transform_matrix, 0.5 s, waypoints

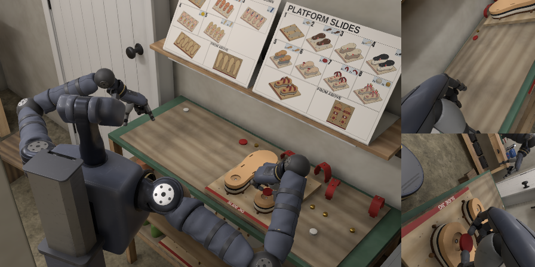R 331 -444 886, 34 -4 -94, 12 99 0, 18, tips 16 20 107, 18 63 108, 6 44 67, -10 42 59, -22 40 54. L 492 110 921, 0 0 -100, -64 77 0, 63, tips 15 6 124, 15 -100 125, 6 -43 74, -10 -41 66, -22 -39 60. Base. Camera -837 -717 1991, 74 32 -59, 39 -92 -1
right matrix: -0.931 0.123 0.342 0.331 0.117 0.992 -0.040 -0.444 -0.345 0.003 -0.939 0.886; gripper: 0.018; thumb: 0.016 0.020 0.107; index: 0.018 0.063 0.108; middle: 0.006 0.044 0.067; ring: -0.010 0.042 0.059; little: -0.022 0.040 0.054
left matrix: -0.767 -0.642 -0.001 0.492 -0.642 0.767 -0.001 0.110 0.001 0.000 -1.000 0.921; gripper: 0.063; thumb: 0.015 0.006 0.124; index: 0.015 -0.100 0.125; middle: 0.006 -0.043 0.074; ring: -0.010 -0.041 0.066; little: -0.022 -0.039 0.060
base: 0.000 0.000 0.000

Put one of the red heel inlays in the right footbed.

right matrix: -0.933 0.109 0.343 0.330 0.103 0.994 -0.034 -0.441 -0.344 0.004 -0.939 0.878; gripper: 0.016; thumb: 0.016 0.021 0.106; index: 0.019 0.060 0.107; middle: 0.006 0.044 0.068; ring: -0.010 0.042 0.060
left matrix: -0.767 -0.642 -0.001 0.492 -0.642 0.767 -0.001 0.111 0.001 0.000 -1.000 0.921; thumb: 0.015 0.007 0.124; index: 0.015 -0.100 0.126; middle: 0.006 -0.044 0.074; little: -0.021 -0.039 0.060
